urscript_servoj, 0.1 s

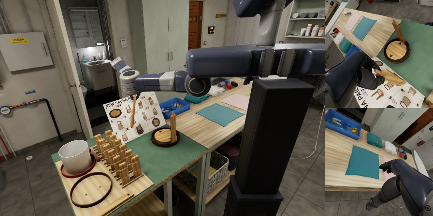R joints 54 67 -64 109 57 -87 23, 500 -199 1232, 0 0 -100, 95 30 0, 96, tips 15 -12 123, 21 106 124, 4 106 125, -13 107 122, -28 104 102. L joints 74 87 -81 45 108 -98 -97, 429 561 1192, -6 17 -98, -33 93 19, 1, tips 15 -34 124, 16 -56 126, 6 -45 63, -10 -43 56, -22 -42 51. Torso joints 790. Base. Camera -623 328 1645, 89 5 -45, 3 -100 -4
servoj([0.9449, 1.1638, -1.1204, 1.8992, 0.9981, -1.5142, 0.4054]) # right
rq_move(0) # right
set_thumb([0.015, -0.012, 0.123]) # right
set_index([0.021, 0.106, 0.124]) # right
set_middle([0.004, 0.106, 0.125]) # right
set_ring([-0.013, 0.107, 0.122]) # right
set_little([-0.028, 0.104, 0.102]) # right
servoj([1.2836, 1.5218, -1.4103, 0.7769, 1.8779, -1.7163, -1.6941]) # left
rq_move(252) # left
set_thumb([0.015, -0.034, 0.124]) # left
set_index([0.016, -0.056, 0.126]) # left
set_middle([0.006, -0.045, 0.063]) # left
set_ring([-0.010, -0.043, 0.056]) # left
set_little([-0.022, -0.042, 0.051]) # left
set_torso([0.790])
set_base([0.000, 0.000, 0.0000])

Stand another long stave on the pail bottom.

servoj([0.9461, 1.1622, -1.1219, 1.8999, 0.9967, -1.5129, 0.4049]) # right
servoj([1.2723, 1.5125, -1.4482, 0.8538, 1.8828, -1.7228, -1.7665]) # left
rq_move(254) # left
set_thumb([0.016, -0.043, 0.122]) # left
set_index([0.017, -0.049, 0.122]) # left
set_middle([0.006, -0.044, 0.063]) # left
set_ring([-0.011, -0.043, 0.055]) # left
set_little([-0.021, -0.041, 0.051]) # left
